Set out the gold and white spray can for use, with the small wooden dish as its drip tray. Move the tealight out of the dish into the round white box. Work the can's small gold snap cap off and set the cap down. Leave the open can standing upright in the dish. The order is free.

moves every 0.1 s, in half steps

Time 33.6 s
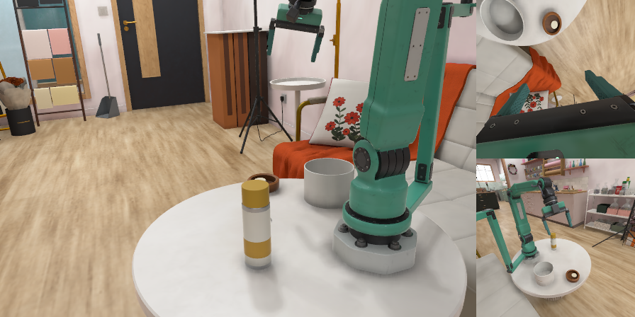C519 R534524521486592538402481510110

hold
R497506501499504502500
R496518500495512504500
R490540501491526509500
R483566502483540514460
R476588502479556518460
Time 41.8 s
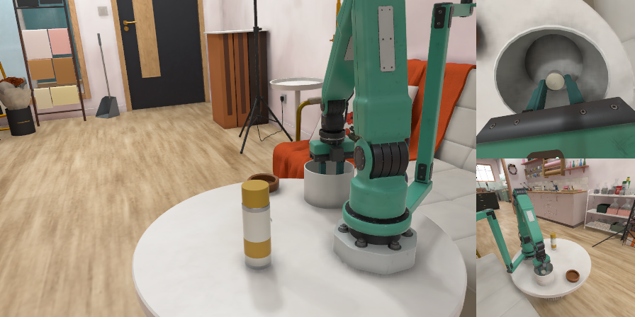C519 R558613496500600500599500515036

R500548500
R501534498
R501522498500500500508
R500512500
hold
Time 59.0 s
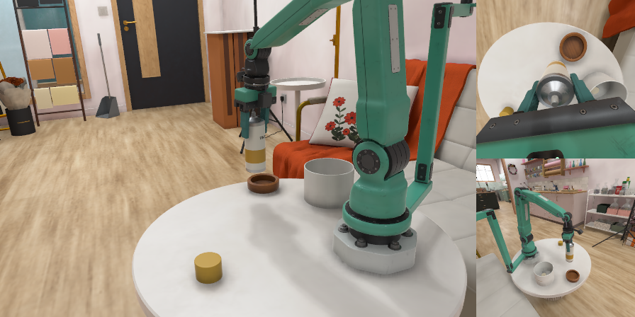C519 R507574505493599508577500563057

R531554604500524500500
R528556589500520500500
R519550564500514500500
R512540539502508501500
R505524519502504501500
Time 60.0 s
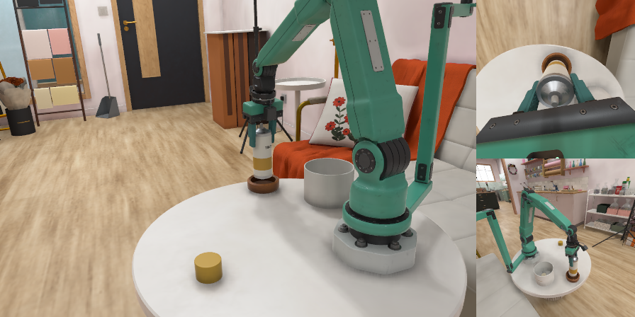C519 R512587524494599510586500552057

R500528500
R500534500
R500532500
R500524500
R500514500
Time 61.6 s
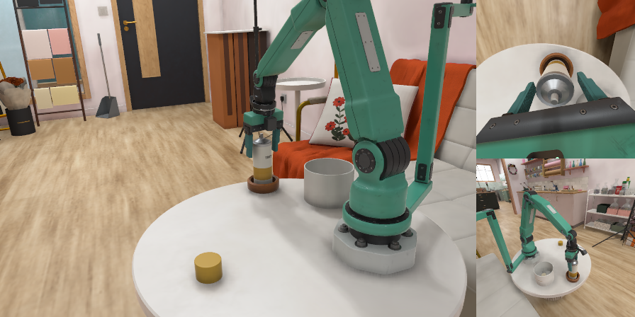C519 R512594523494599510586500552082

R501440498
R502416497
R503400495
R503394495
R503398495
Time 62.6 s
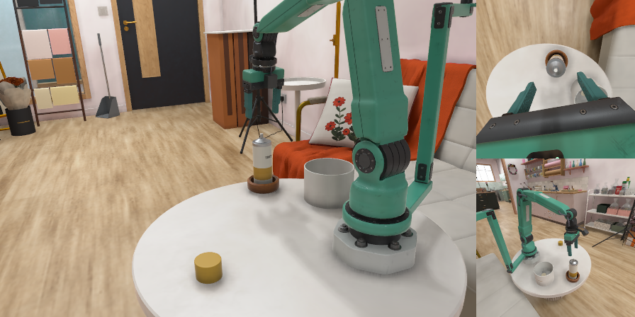C519 R513564522494599510586500552082

hold
hold
hold
hold
hold
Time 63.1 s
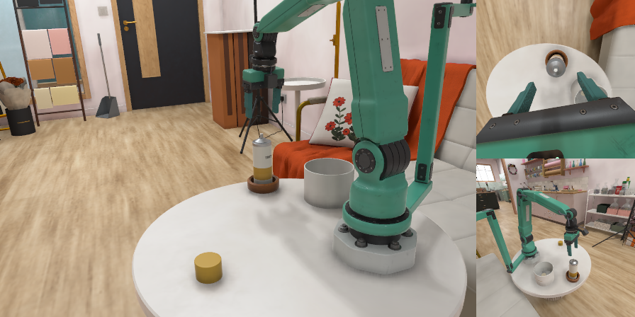C519 R513564522494599510586500552082

hold
hold
hold
hold
hold
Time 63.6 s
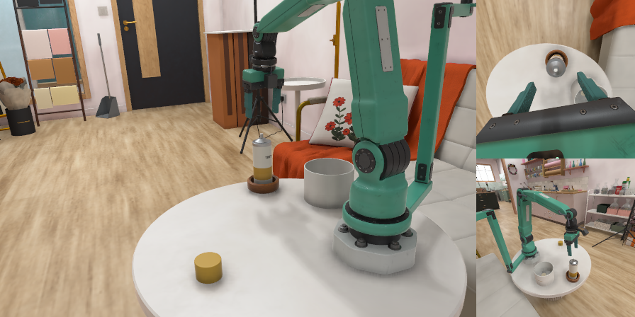C519 R513564522494599510586500552082

done
